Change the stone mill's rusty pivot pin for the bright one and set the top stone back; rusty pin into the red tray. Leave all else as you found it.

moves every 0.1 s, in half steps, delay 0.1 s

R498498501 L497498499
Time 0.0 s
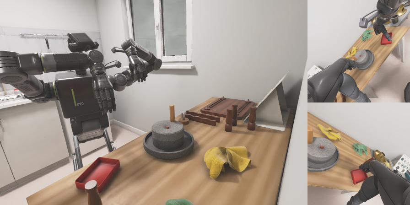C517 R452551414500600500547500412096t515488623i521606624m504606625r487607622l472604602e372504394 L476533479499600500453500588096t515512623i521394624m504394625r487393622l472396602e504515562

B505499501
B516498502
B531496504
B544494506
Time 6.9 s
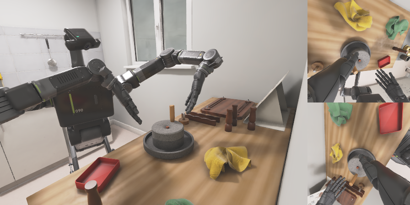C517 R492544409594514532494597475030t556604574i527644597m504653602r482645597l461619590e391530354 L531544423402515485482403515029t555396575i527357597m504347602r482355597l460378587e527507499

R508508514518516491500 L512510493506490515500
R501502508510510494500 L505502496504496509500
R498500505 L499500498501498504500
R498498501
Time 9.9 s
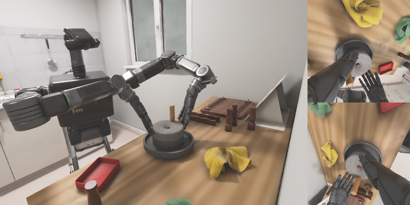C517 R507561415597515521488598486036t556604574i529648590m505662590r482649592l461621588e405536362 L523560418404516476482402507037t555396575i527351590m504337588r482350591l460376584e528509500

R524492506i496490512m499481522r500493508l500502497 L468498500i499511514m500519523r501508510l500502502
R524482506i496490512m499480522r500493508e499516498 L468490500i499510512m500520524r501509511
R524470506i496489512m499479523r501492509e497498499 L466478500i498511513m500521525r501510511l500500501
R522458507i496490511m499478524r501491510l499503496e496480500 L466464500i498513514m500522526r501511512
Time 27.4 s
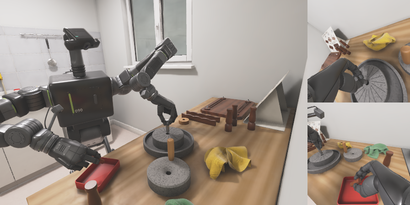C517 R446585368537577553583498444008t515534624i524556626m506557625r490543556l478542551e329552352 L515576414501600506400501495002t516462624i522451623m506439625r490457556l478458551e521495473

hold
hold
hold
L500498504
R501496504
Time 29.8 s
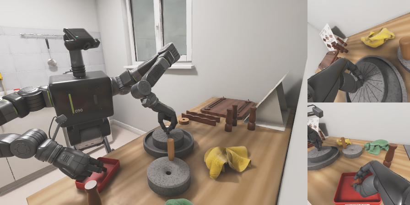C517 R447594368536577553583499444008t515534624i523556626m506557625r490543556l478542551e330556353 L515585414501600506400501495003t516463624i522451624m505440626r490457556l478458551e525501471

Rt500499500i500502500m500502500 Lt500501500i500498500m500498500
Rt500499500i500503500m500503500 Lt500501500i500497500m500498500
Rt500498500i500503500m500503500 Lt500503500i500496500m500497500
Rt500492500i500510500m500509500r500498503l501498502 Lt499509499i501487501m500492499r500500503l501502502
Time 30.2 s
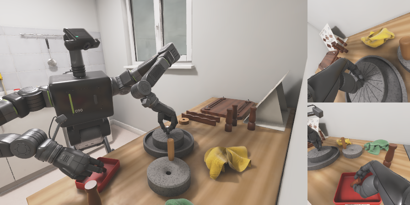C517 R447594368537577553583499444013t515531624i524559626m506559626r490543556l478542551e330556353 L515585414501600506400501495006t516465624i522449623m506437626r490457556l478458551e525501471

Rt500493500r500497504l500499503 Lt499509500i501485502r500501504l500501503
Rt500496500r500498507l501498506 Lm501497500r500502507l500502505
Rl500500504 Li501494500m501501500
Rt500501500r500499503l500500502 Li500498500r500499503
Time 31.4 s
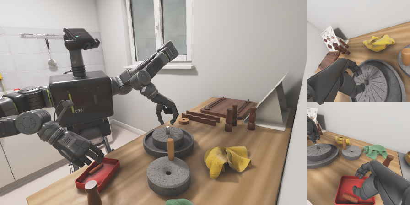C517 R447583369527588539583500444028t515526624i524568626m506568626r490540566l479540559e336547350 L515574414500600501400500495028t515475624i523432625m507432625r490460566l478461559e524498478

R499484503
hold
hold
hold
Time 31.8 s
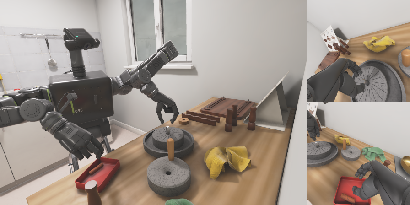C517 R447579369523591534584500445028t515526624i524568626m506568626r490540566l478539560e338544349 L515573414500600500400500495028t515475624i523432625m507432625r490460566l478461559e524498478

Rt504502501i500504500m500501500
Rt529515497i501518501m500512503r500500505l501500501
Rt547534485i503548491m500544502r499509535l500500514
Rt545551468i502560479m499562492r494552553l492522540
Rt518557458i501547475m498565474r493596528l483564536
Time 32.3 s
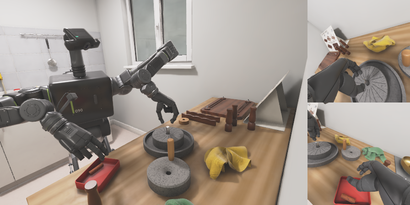C517 R447579369523591534584500445039t555548617i526604623m506600630r489542592l479538570e338544349 L515573414500600500400500495028t515475624i523432625m507432625r490460566l478461559e524498478

Rt492547463i500523483r495586498l481576511
Rt487525480i500509492r498546482l488558484
Rt490509494i500506494m500506494r500512491
Rt495502500r499508491l500508493
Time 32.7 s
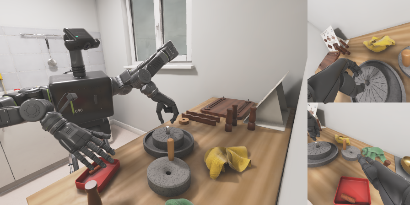C517 R447579369523591534584500445029t559602574i526640601m504652604r483638605l459618590e338544349 L515573414500600500400500495028t515475624i523432625m507432625r490460566l478461559e524498478

Rl501503497 Lt504498500i501495501m500499500
Rt498501500m500502498 Lt527487498i502476501m500486504r500501505l500500501
Rl500502498 Lt547467486i503452492m500458503r498491535l500500517
Rr500501500l500501498 Lt545450469i502440477m499432487r494448553l492478541
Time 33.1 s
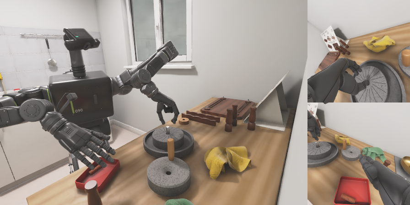C517 R447579369523591534584500445030t556604575i526643597m504654602r482644597l460622587e338544349 L515573414500600500400500495034t533467624i525415627m507422628r490461571l478461561e524498478

Rl500501498 Lt519442458i501455475m498438476r493404528l483435535
Rl500499500 Lt494453463i500475481m498462476r495414498l481422507
Lt487473479i500489490r499454482l489443484
Lt490490493i500495495m499494494r500487490
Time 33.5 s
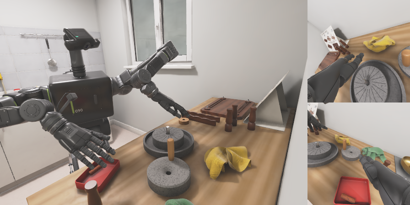C517 R447579369523591534584500445030t555604575i526643597m504654601r482645597l460623585e338544349 L515573414500600500400500495032t564402578i527359600m505351606r483367608l460390597e524498478

Lt494497500r499492492l500494493
R502492499504504500500 L499494498499500503500t497499500r499494494l500498497
R506484498511510500500 L502486495497498508500
R510476494518516502500e512486498 L505478490495498515500r500498498
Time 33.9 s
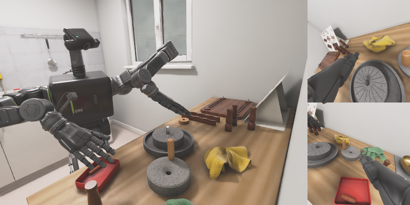C517 R448578368523591536583501444030t555604575i526643597m504654601r482645597l460622585e339544349 L515573414498600500400498495030t556396575i527356597m504347602r482356598l460378585e524498479

R514470492525520503500e516484496 L508474486493496522500r500499499
R516466492529522502500e516486496 L509470484493496526500
R516464492530524501500 L511468483491496527500
R516464492530524501500 L511466483491496527500
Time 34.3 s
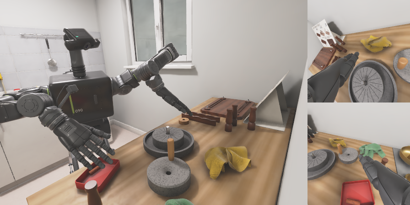C517 R451572367528583548573514433030t555604575i526643597m504654601r482645597l460622585e341541348 L516568410482598495402482493030t556396574i527356597m504347602r482355597l460377585e525500484

R515464494529524504500 L509468484491496527500
R515466494529524504500 L508468482491496527500
R514466492529524502500 L508470482491496527500
R514466492530524501500 L507472480491496527500
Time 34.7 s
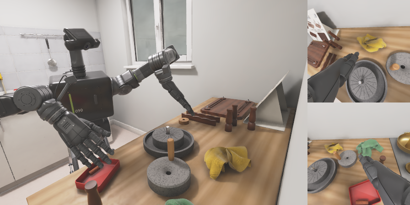C517 R455565366535572559560531426030t555604575i526643597m504654601r482645597l460622585e345539347 L518561406464592488408463491030t556396574i527356597m504347602r482355597l460377585e527503488

R516468492530522501500 L507474480493496526500
R517472493529522502500 L509478479493496526500
R519474493529524502500 L510480477491496527500
R520478492529524502500 L510484475491496527500e510520487
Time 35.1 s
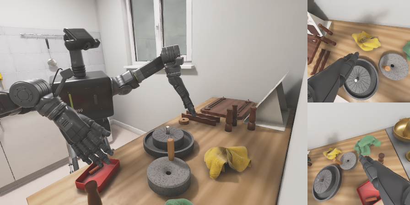C517 R459558364545559567547548426030t555604575i526643597m504654601r482645597l460622585e348538347 L519556401447583482417445492030t556396574i527356597m504347602r482355597l460377585e528505488

R524482491529524502500 L509488473491496527500
R526486490531524503500 L511492472493496526500
R528490489531524503500 L512494470491496527500
R528494489529522502500 L511498468491496527500
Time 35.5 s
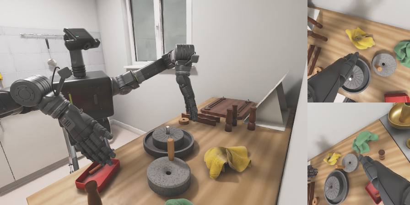C517 R465554362556545570533565431030t555604575i526643597m504654601r482645597l460622585e352537347 L522554395432570476430429493030t556396574i527356597m504347602r482355597l460377585e530508485

R531498490529524502500 L509500469491496527500
R532500490529524502500 L508502467493496526500
R532504490529524502500 L510504466493496526500
R532506490530524501500 L510506466491494527500
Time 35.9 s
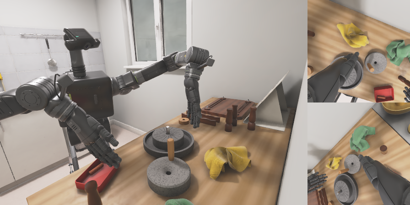C517 R473554360567532567521578442030t555604575i526643597m504654601r482645597l460622585e357539346 L524554388421553470445416496030t556396574i527356597m504347602r482355597l460377585e531511480

R531506490530524501500 L509508469491494527500
R531506490529524502500 L510510470491496527500
R531510490529524502500 L509512469491496527500
R531512490529524502500 L507512469491496527500
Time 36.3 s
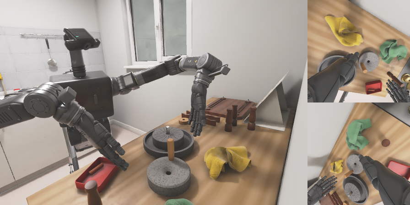C517 R480555358578519560511590457030t555604575i526643597m504654601r482645597l460622585e362541347 L526556381413535465463407500030t556396574i527356597m504347602r482355597l460377585e532516475

R529514491529524504500e524506501 L507514469493496526500
R529514493530524501500e524506501 L507516469493496526500e497522460
R529514493530522501500 L506516472493496526500e495518459
R526512494526520501500 L506512476493496522500e494516464
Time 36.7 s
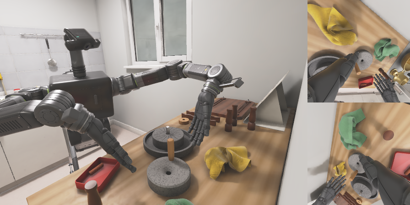C517 R488558355587509549504597476030t555604575i526643597m504654601r482645597l460622585e367543347 L529558374409515461482402504030t556396574i527356597m504347602r482355597l460377585e532522467

R519508495520516501500 L504510483496496517500
R512506498511510502500 L500504489497498510500
R504502499504506500500 L499500496
R498498501502502499500
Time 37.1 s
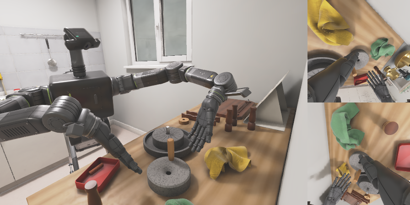C517 R492560354591504541500599489030t555604575i526643597m504654601r482645597l460622585e371544348 L530560371409504459492401507030t556396574i527356597m504347602r482355597l460377585e532525462

R496496501
hold
hold
hold
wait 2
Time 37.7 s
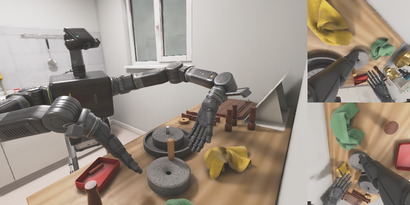C517 R492560354591504541501599489030t555604575i526643597m504654601r482645597l460622585e371544348 L530560371409504459492401507030t556396574i527356597m504347602r482355597l460377585e532525462

R496498501 L496496500
R494498500
hold
hold
hold
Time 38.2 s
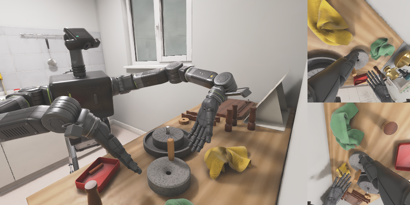C517 R492560354591504541501599489030t555604575i526643597m504654601r482645597l460622585e370544348 L530560370409504459492401507030t556396574i527356597m504347602r482355597l460377585e532525461

R503520503 L489522498e499504496
R508544505 L483546496e499508492
R511564506 L480564493e500518489
R514564508 L477562492e499516487
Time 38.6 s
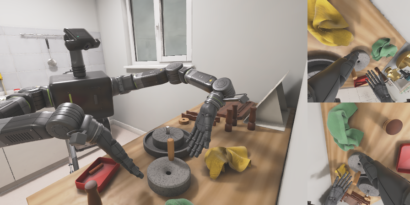C517 R493566354591504541501599489030t555604575i526643597m504654601r482645597l460622585e371547348 L528566370409504459492401507030t556396574i527356597m504347602r482355597l460377585e532526461

R521550511 L469550491e497506486
R527524515 L465524488e496498489
R527508515 L465508488e495496493
R525502516m500499501 L464502490e497496493
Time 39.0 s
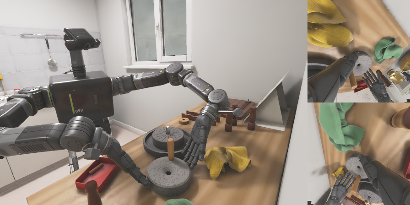C517 R498575356591504541500599489031t555604575i526643597m504656599r482645597l460622585e375552349 L523575367409505459491401507031t556396574i527356597m504344598r482355597l460377585e531527459

R526498518m500498503 L463498489m500504505
R530500521r500500499 L459500488m499506508
R535500523i500499501m500495506r500499500 L456500485497502510500m499508510
R535500525m501493509r501497503 L452502487m499509512r500503504
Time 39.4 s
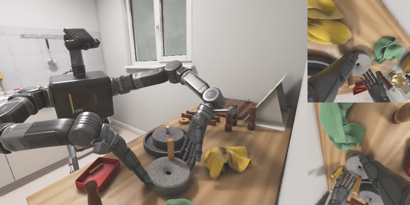C517 R501575358591510540495599487035t555604575i527646593m504661592r482648593l460622585e380550350 L519575366410510458486401505036t556396574i527353592m505339591r482352594l460377585e531524459

R531502524i500497504m501492510r501495506 L456502487i500505506m499511515r500504505
Ri500496505m501488515r501494509 Lm499513517
Ri500495506m501486518r501493510 L464504490m498517521
Ri500494507m501484520r501492510 Li499507508m498518522r501506507
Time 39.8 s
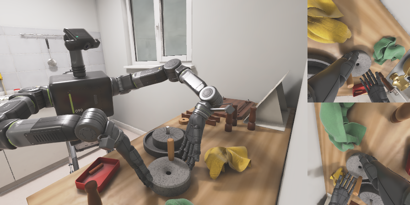C517 R503576358591514539491599485036t555604575i527648590m504662589r482650591l460622585e383548351 L518576365411514457482402504037t556396574i527352590m505338590r482351592l460377585e530522459

Ri500494508m501483520r501491511 Li499507509m498519522r501507508
R522492519i499494508m501482520r501491511 L464496490i499507509m498520523r501507508
R523482521i499494508m501481521r501491511 L462486491i499507509m498521523
R521466522i499493509m502481521r502490511 L463470493i499509510m498522524
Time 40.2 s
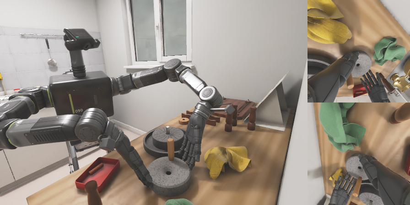C517 R503576358591515539490598485034t555604575i527646593m503660592r481648593l460622585e384547351 L518576365411515457482402503035t556396574i527353592m505339592r482353594l460377585e530522459

R519448521i499492510m502480522 L466452494i499510511m498524525r501507508
R514434520i499490511m502479523r502489512 L467438493i499511512m498525526r502507508
R511428523i499490512m502477524r502488513 L466434496i500513514m498527527r502507509
R513444523i499490511m502477524 L466446494i500513514m499528527r503508509
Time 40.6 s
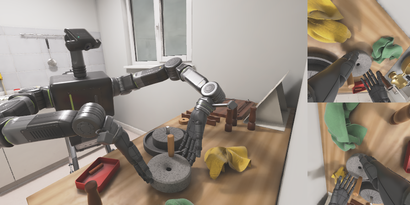C517 R502570357591514539491599486034t555604575i527646595m504660593r482648594l460622585e382545350 L519570366410513458484401503035t556396574i526353592m504340592r481353595l460377585e530520460

R517460521m502476524r502488513 L467464492i500512513m499529527r503508509
Ri498489511m502475525r502487513 L466476490i500512513m499529527
Ri498490509m501475525r502487513 Li500512513m499529526r503507507
R522476524i498491508m501474525 Li500513513m499530527
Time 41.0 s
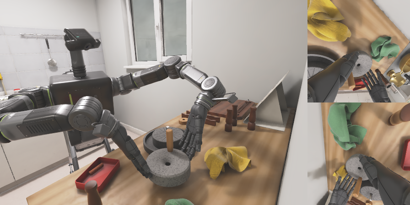C517 R501567357591514539491599486032t555604575i528643597m505658596r482646596l460622585e382543350 L519566366410513458484401503033t556396574i526355595m504342596r481356598l460377585e530518461

Ri498492507r502487512 Li501512512m499531527r503506506
R523476525i497492508 Li500512511m499529525
Ri497493508m501473525r502487512 Li500511510m499530525r503504504
R524476527m502472525r502487513 L461480489m498531526r503504504
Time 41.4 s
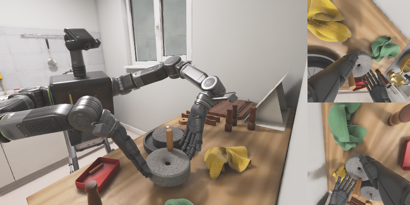C517 R501567357591514539491598485031t555604575i527643597m504658596r482645597l460622585e382542350 L520566366411514457483401503032t556396574i527357597m505343597r482357599l460377585e530518462

R523462538508500477500m502471526 L463466499r503503504
R524444551i497493507m502470526r502487513 L465448514491506521500r503503503
R526426567508502477500 L465432531491508521500
R527420580508502477500i497494506m502470526 L467426541491510521500
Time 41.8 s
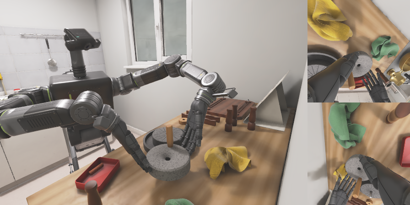C517 R501563360591515538490598485031t555604575i527642598m504657598r482645598l460622585e381540350 L520562369410514458484401503031t556396574i527357597m505343597r482357599l460377585e530516464

R529424590510504477500m502469526 L468430551491512521500r503502503
R530432593510504477500i497495505 L470436555491512521500r503502502
R529442596508506476500 L469446559491514521500
R528448599508506476500 L471454563491514521500r503503503
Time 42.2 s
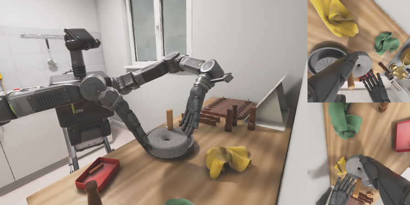C517 R502552374593515534489598485031t555604575i527642598m504657598r482645598l460622585e384531351 L521552382409514462483401503032t556396574i527357597m505343597r482356599l460377585e531512474

R527458603510506475500i497495504m502468526 L471464569492514523500r503502502
R529466602510506475500i497495504r503488511 L473472573492514523500
R531474602508506476500i497496504 L473480573492514523500r503502502
R530474600508506476500i497494506e546484525 L470484572492514523500
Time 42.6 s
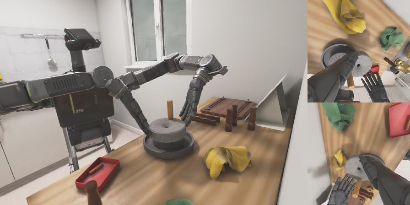C517 R504549392595515528488598486031t555604575i527642598m504657598r482644598l460622585e388524354 L523548398406514468484401504032t556396574i527357597m505343597r483356598l460377585e531513486

R530476598507508474500 L471484574492514523500i500510511
R530476593507508474500i498494506m503468526 L470484572492514523500
R531476578507506474500r503489510 L469484559493512522500m497531527
R529474557505504474500r503490510 L469486542494510524500i500510510m496531527
